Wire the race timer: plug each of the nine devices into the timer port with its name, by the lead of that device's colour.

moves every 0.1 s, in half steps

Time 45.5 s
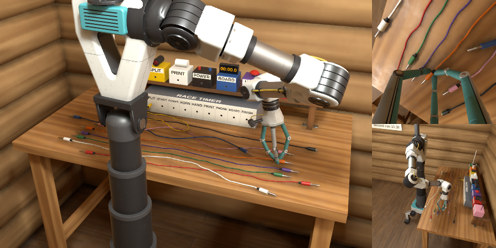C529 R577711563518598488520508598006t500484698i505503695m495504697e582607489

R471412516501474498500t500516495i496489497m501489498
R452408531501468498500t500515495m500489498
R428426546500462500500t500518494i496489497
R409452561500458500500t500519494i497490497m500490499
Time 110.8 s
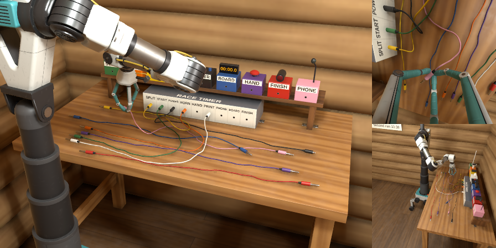C529 R434695633490597520434508425007t500484698i504503695m493504698e495622545

R620498477501538498500
R620498477501538498500
R620498477501538498500t501517494i496488496m502491498
R620498477500538500500
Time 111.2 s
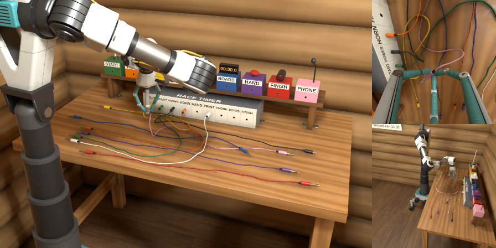C529 R456695629495597522419509443007t500484698i504503695m493504698e502617533

R620498477500538500500
R620498477500538500500
R620498477501538498500t501517494m501491498
R620496477501538498500
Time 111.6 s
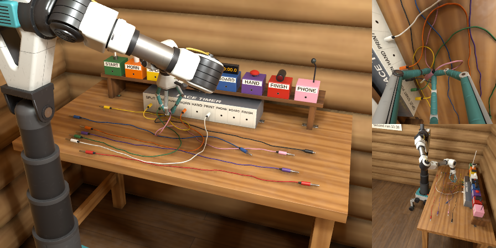C529 R478696626500597523407508463007t500484698i504503695m493504698e506612523

R620498477501538498500
R620498477501538498500
R621500480500538500500t501518494m501490498
R619504484500538500500
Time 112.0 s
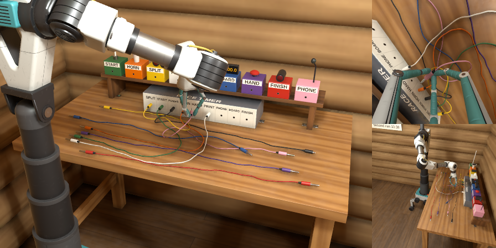C529 R500696622505597523401509486007t500484698i504503695m492504698e508607516

R615516497501538498500t501519494i495487496m502490498
R603530511501536498500
R579542526501530498500t501519493i494486495m503489497
R556548536501526498500t501519493
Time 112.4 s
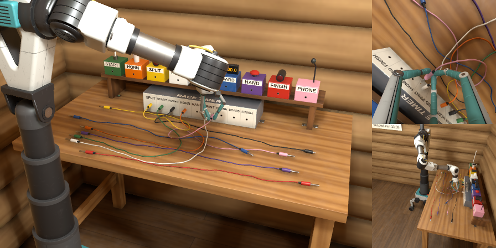C529 R520701622510597521401508507007t500484698i503503696m492504698e508608518

R531544536501516498500t501520493i492484494m506487496
R515534531501510498500t501521492i491483492m507486495
R506520519t501520492
Rt501520493i492483493
